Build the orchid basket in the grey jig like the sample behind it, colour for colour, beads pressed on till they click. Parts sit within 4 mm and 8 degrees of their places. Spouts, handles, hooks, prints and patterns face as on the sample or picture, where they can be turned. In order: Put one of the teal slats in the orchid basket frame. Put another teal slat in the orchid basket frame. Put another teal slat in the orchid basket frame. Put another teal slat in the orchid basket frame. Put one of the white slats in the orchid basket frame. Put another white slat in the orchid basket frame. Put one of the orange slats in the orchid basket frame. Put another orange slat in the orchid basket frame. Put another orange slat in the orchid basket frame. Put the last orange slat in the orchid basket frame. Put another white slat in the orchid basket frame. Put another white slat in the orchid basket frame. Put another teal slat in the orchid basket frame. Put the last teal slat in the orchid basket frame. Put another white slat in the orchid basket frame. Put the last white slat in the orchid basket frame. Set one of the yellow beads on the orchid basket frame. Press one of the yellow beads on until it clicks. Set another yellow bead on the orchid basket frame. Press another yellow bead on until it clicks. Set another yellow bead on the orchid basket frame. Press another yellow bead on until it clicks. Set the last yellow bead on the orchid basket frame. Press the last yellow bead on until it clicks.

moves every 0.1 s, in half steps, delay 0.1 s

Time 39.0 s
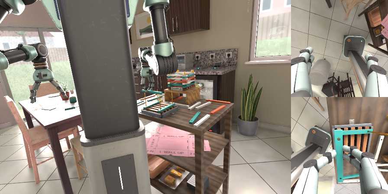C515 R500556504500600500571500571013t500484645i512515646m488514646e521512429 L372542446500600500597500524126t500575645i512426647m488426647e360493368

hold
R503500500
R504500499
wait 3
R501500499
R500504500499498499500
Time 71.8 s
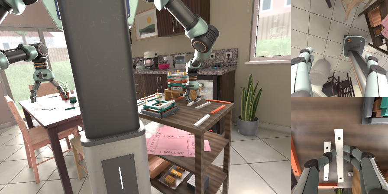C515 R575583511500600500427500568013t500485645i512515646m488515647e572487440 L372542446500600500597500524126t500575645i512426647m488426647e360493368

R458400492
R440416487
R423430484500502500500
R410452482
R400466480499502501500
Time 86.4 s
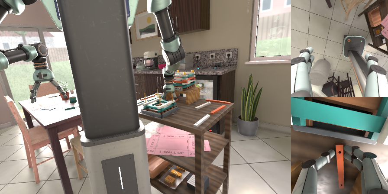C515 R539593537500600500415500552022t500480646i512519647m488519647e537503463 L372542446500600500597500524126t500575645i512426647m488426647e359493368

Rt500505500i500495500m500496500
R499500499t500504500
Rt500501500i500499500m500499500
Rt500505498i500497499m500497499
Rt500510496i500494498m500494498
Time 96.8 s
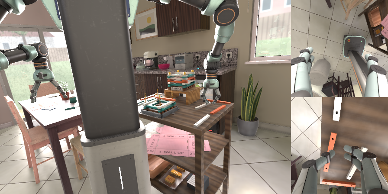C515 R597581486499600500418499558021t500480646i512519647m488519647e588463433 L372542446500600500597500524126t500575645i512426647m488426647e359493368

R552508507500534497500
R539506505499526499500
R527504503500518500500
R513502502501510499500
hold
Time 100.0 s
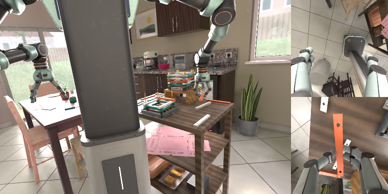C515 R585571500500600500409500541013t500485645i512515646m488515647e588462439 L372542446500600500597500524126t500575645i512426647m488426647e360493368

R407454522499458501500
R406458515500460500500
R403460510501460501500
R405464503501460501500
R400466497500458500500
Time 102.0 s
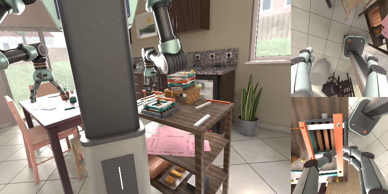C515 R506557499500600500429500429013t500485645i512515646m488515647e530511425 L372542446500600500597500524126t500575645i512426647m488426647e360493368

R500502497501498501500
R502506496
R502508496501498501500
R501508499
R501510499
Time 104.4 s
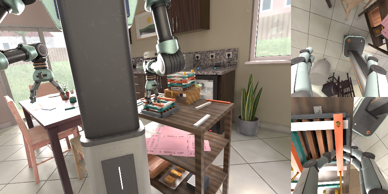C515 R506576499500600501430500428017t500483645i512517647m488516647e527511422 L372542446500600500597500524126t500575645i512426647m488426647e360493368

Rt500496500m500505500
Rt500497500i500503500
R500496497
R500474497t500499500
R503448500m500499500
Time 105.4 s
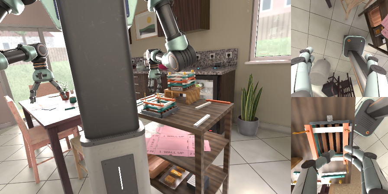C515 R515558501500600501430501429022t500480645i512519646m488519646e544507427 L371542446500600500597500524126t500575645i512426647m488426647e360493368

R609478525499502501500i500500501
R608484526
R606488525
R605490526500502500500
R603490530
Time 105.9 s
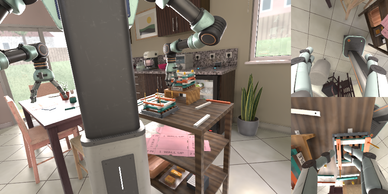C515 R543553509499600500429500429022t500480646i512519647m488518646e579479439 L372542446500600500597500524126t500575645i512426647m488426647e359493368

R603492533
R603494533500502500500
R605496535
R604498538500502497500
R603498539
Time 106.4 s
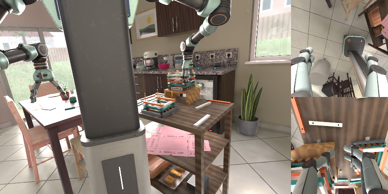C515 R572552518499600500428499431022t500480646i512519647m488518646e588461447 L372542446500600500597500524126t500575645i512426647m488426647e359493368

R601500540
R599502540501502499500
R596504540
R586504535
R571504530
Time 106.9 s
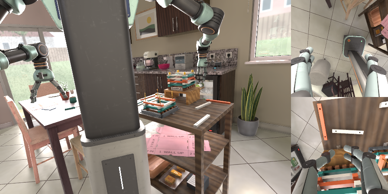C515 R600552530499600501427500432021t500480646i512519647m488518646e581471456 L372542446500600500597500524126t500575645i512426647m488426647e359493368

R537502517499500499500
R510500505
hold
hold
hold
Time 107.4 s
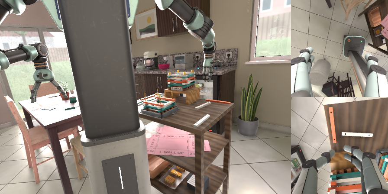C515 R610553534499600500427499432021t500480646i512519647m488518646e574473466 L372542446500600500597500524126t500575645i512426647m488426647e359493368

hold
R496496498
hold
hold
hold
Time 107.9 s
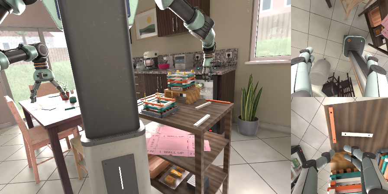C515 R610553534500600500427500432021t500480646i512519647m488518646e575473466 L372542446500600500597500524126t500575645i512426647m488426647e360493368

B500499500
B495493502
B488481506
B482471508
B481469508
B485477506
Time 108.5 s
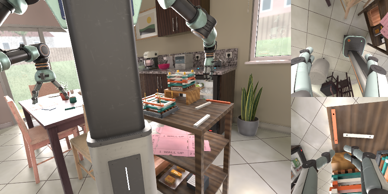C515 R614552534500600500428500431021t500480646i512519647m488518646e582473464 L377543443501600499597499526126t500575645i512426647m488426647e368493364

hold
hold
hold
hold
hold
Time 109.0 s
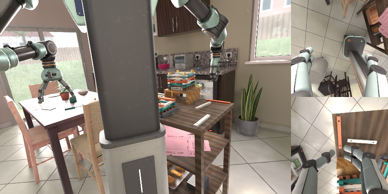C515 R621553533500600500428500430021t500480646i512519647m488518646e588473463 L385542439500600500596500527126t500575645i512426647m488426647e374492361

hold
hold
hold
hold
hold
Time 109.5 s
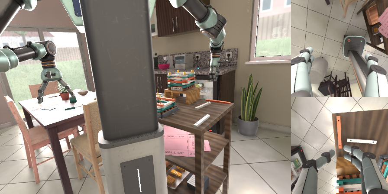C515 R622553533499600500428499430021t500480646i512519647m488518646e587473464 L386541439500600500596501527126t500575645i512426647m488426647e375493361

R494496497 L493502498
R502506496e500510500 L500508497e501510499
R504522496e500524500 L504522496e501526499
R501538499e499538501 L504536496e500538500
R499546499e496546504 L500546497e506546500
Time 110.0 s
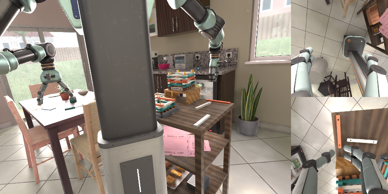C515 R621555533500600500428500430021t500480646i512519647m488518646e587476464 L385545439500600500596500527126t500575645i512426647m488426647e375496361

R497552500e494548505 L497554500e513550499
R499542499e497544503 L497546500e507546499
R497540497e499542501 L497542497e503542500
R500536497e500540500 L499538496e500538500
R500536497e500540500 L500538497e497540500
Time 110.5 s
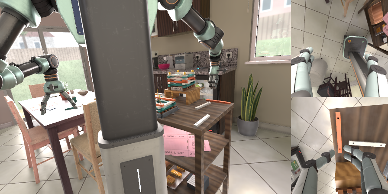C515 R621569533500600500428500430021t500480646i512519647m488518646e586488465 L385558439500600500596500527126t500575645i512426647m488426647e377508361

R499536499e501540499 L499536499e497540500
R497538497e500540500 L499538499e500540500
R497538497e500540500 L499540499e500540500
R499532499e503538497 L500534497e496538501
R499520499e507532493 L500524497e486530502
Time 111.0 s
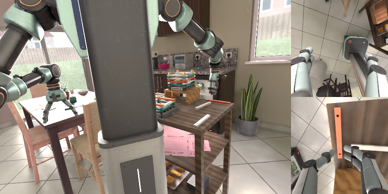C515 R621580533500600500428499430021t500480646i512519647m488518646e586499465 L385569439500600500596500527126t500575645i512426647m488426647e377519361

Le487516501
R500498497
hold
hold
hold
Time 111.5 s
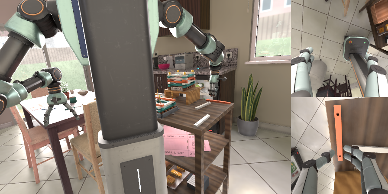C515 R621583533500600500428500430021t500480646i512519647m488518646e588503464 L385572439500600500596500527126t500575645i512426647m488426647e375523361

R500516497 L497500497
R499532499
R497536500
R499530499
R500524497
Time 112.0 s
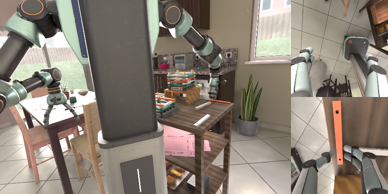C515 R621588533499600500428499430021t500480646i512519647m488518646e584505467 L385572439500600500596500527126t500575645i512426647m488426647e374523361

R500514497t500505500i500495500m500496500
R500508497t500506500
R497504497t500506500i500494500m500495500
Rt500502499i500499499m500499500
Rt500506497i500496498m500497499
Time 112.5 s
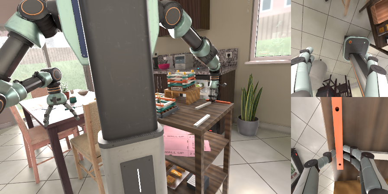C515 R621593533500600500428500430016t500483646i512516647m488516647e581506470 L385572439500600500596500527126t500575645i512426647m488426647e374523361

Rt500511496i500492497m500494498
R500500497t500513494i500490496m500491496
Rt500512495
Rt500512495
R499494499i500490497
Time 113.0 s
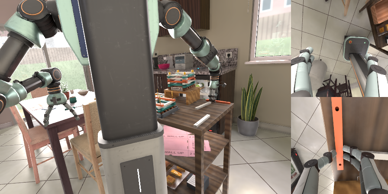C515 R621593533500600500428500430013t500485645i512515646m488515646e581506470 L385572439500600500596500527126t500575645i512426647m488426647e374523361

R499478499
R500454497499500499500
R495426494493500495500
R486406494488502492500
R476410492488516490500
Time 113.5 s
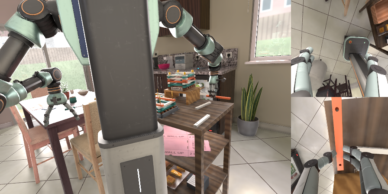C515 R620581532502600496428499430013t500485645i512515647m488515646e586504465 L385572439500600500596500527126t500575645i512426647m488426647e374523361

R465424486491530490500 L499500499
R450430478491540490500
R434436468492544488500
R417452462495546488500
R407470457496548490500
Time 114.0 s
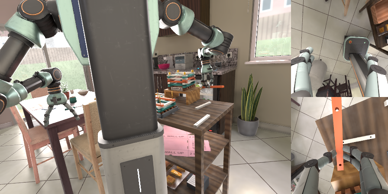C515 R607562527511598486410503456013t500485645i512515647m488515646e595495457 L385572439500600500596500527126t500575645i512426647m488426647e375523361

R404482457499548490500
R406490459502548490500
R404492460505548493500
R401492463507548496500
R401490466510548496500
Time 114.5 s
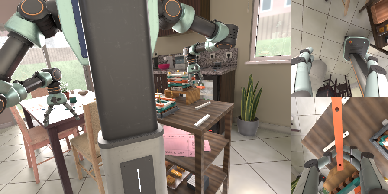C515 R581559516513598482401512499013t500485645i512515647m488515646e600489452 L385572439500600500596500527126t500575645i512426647m488426647e375523361

R398490465511548498500
R400488470513548499500
R399488473514548501500
R402490475515548505500
R406490477515546505500
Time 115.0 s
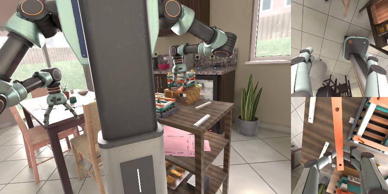C515 R554556508508599490410511543013t500485645i512515647m488515646e596498450 L385572439500600500596500527126t500575645i512426647m488426647e375523361

R417492480514540506500
R430496485511532506500
R448500488508524506500
R464504490506516503500
R483504494501506501500
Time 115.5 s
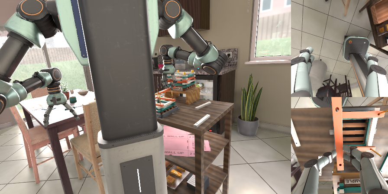C515 R535556504501600500428501569013t500485645i512515647m488515646e583518446 L385572439500600500596500527126t500575645i512426647m488426647e375523361

hold
hold
hold
hold
R500500497
R501500499
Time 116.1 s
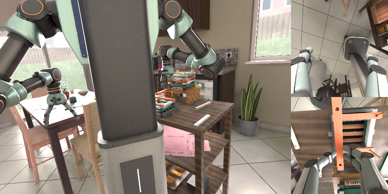C515 R533556504500600500429500570013t500485645i512515647m488515646e580521445 L385572439500600500596500527126t500575645i512426647m488426647e375523361

R501500499
hold
hold
R500500497
R500502497
R502504496
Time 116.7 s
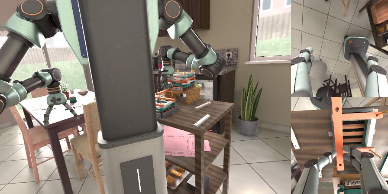C515 R533557504500600500429500570013t500485645i512515647m488515646e580521445 L385572439500600500596500527126t500575645i512426647m488426647e375523361

R500506494500502503500
R500506497
R501506499500500500500
R500508497
R500510497
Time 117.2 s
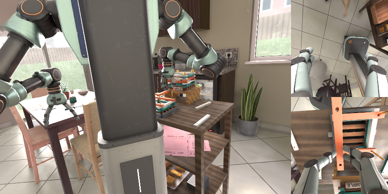C515 R533559504499600499429500571013t500485645i512515647m488515646e581521444 L385572439500600500596500527126t500575645i512426647m488426647e375523361

R499508499
Rt500511496i500489496m500491497
hold
hold
R501530499
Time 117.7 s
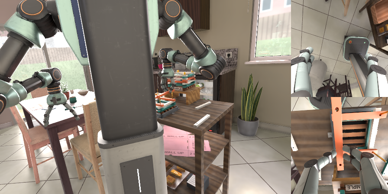C515 R533560504499600499429500571013t500485645i512515647m488515646e580522442 L385572439500600500596500527126t500575645i512426647m488426647e375523361

R501558499
R500558497
R500540497t500509497i500492497m500493498
R501526499t500503499i500497499m500498499
R501512499t500499500i500501500m500501500
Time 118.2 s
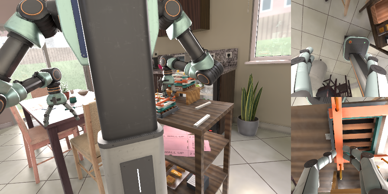C515 R533572504499600499429500571014t500484646i512515647m488515646e574528437 L385572439500600500596500527126t500575645i512426647m488426647e375523361

Rt500498500i500502500m500502500
Rt500497500i500503500m500503500
Rt500496500i500504500m500504500
Rt500495500i500505500m500505500
Rm500503500
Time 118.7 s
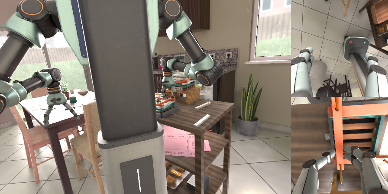C515 R534573504499600499429500571022t500480646i512519647m488519646e573528436 L385572439500600500596500527126t500575645i512426647m488426647e375523361

R499494499
R499474499
R501448501t500503500i500497500m500498501
R504424510501498504500t500505499i500496499m500498500
R502410523502496511500t500502500i500497500m500498500
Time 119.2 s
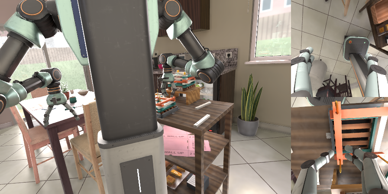C515 R533566504499600500429500570025t500479646i512521647m488521647e576526439 L385572439500600500596500527126t500575645i512426647m488426647e375523361

R501430548501498513500i500499500
R499458576502498511500
R487490593502498509500
R473510601501496507500
R460522596501496504500
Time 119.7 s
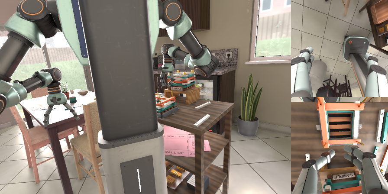C515 R532554523489599501428491569022t500480646i512519647m488519647e577521455 L385572439500600500596500527126t500575645i512426647m488426647e375523361

R456526591504498502500
R453528591503498500500
R452530590502496496500
R450538588502496493500
R452546584502498490500
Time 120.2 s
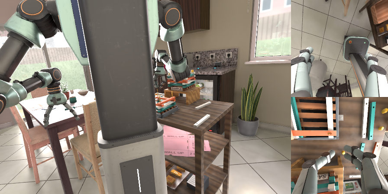C515 R519561549488599501426490566022t500480646i512519647m488519647e546528472 L385572439500600500596500527126t500575645i512426647m488426647e375523361

R458554573501498489500
R463562566501498489500
R474568545502498487500
R485574528502498487500
R495550510
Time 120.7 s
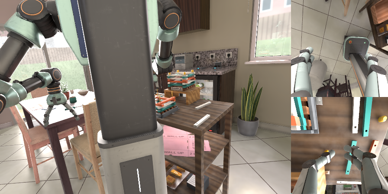C515 R510578566498600500424498565022t500480646i512519647m488519647e525519487 L385572439500600500596500527126t500575645i512426647m488426647e375523361

R499520501
R501502499501500499500
R502500496
hold
B504503498
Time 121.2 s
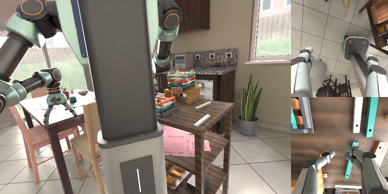C515 R509583567500600500424500564022t500480646i512519647m488519647e522516489 L385572439500600500596500527126t500575645i512426647m488426647e374523361

B511511493
B521521488
B530529483
B537535479
B542541476
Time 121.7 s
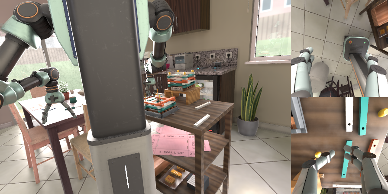C515 R505582572500600500426499568022t500480646i512519647m488519647e516516493 L376572450500600500597500523126t500575645i512426647m488426647e364523370

B546544475
B545542475
B544541475
B539537478
B533531481
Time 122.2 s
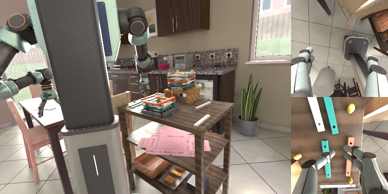C515 R492583587500600500433500574022t500480646i512519647m488519647e497517506 L352572477500600500599500514126t500575645i512426647m488426647e334523398

B525524485
B516516490
hold
hold
hold
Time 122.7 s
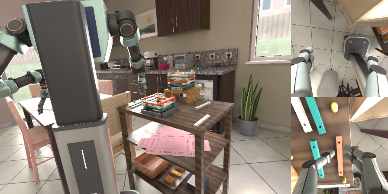C515 R488583593500600500436500577022t500480646i512519647m488519647e488517513 L343572489500600499600500510126t500575645i512426647m488426647e320523413

hold
hold
hold
hold
hold
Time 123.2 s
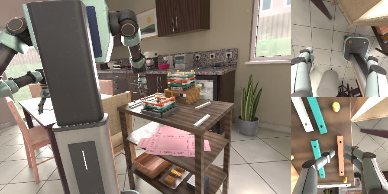C515 R488583593500600500436500577022t500480646i512519647m488519647e488516513 L344572488500600500600500510126t500575645i512426647m488426647e320523413

hold
hold
R503514503
R504532507
R503534506
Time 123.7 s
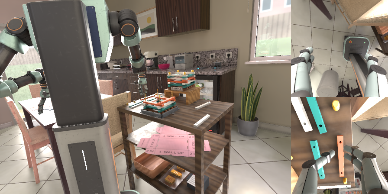C515 R489585593500600500436500577022t500480646i512519647m488519647e488516514 L344572488500600500600500510126t500575645i512426647m488426647e320523413

R501530501
R500522497
R500514497t500505500i500496500m500496500
R500508497t500506500i500495500m500495500
R500504497t500506500i500495500m500495500
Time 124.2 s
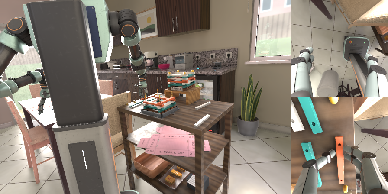C515 R489592594500600500436500577018t500482646i512517647m488517647e487512517 L344572488500600500600500510126t500575645i512426647m488426647e320523413

Rt500501500i500499500m500498500
Rt500505498i500496499m500497499
Rt500510496i500493497m500493497
Rt500513494i500490496m500491496
R501494499
R501476499t500513495m500491497
R502456496t500512495i500490496
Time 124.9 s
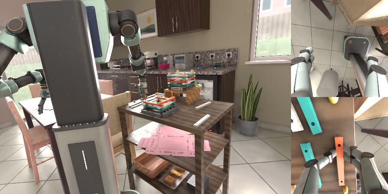C515 R489593594500600500436500577013t500485645i512515647m488515646e487512517 L344572488500600500600500510126t500575645i512426647m488426647e320523413

R507444480
R514438465
R522440450
R530448432
R538458417
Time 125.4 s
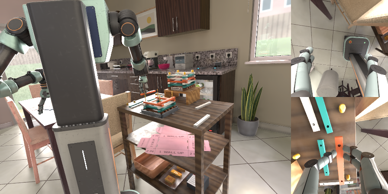C515 R492579588500600501436500577013t500485645i512515646m488515646e491522508 L344572488500600500600500510126t500575645i512426647m488426647e320523413

R540470410500498500500
R539474406500496500500
R534474404499496501500
R527472402497496500500
R517470403497496500500
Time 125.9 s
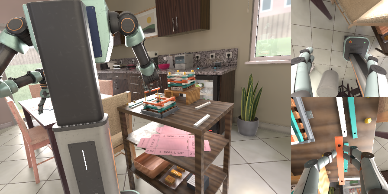C515 R501570564500600501434499575013t500485645i512515646m488515646e507532486 L344572488500600500600500510126t500575645i512426647m488426647e320523413

R509468403499496501500
R500466405500496500500
R493462403500496500500
R486460404499496501500
R480462410
